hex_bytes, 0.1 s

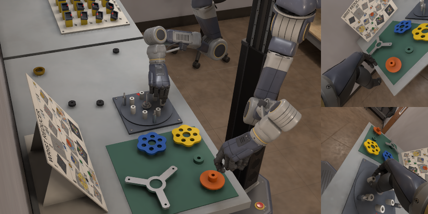R 49 1071 1382, 0 100 0, 18 0 -98, 5, tips 15 32 124, 16 59 125, 7 45 63, -10 42 56, -22 41 51. L 251 992 962, 0 100 0, 100 0 9, 41, tips 15 -19 124, 23 -75 125, 7 -75 126, -10 -40 66, -22 -39 60. Base. Camera 1125, 2 63 78, 100 -4 0

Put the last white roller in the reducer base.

80180181B800800800FFF800800800800800800800800800800800800800800800800800800800800800941800800800800800800800800800800800800800800800800800800
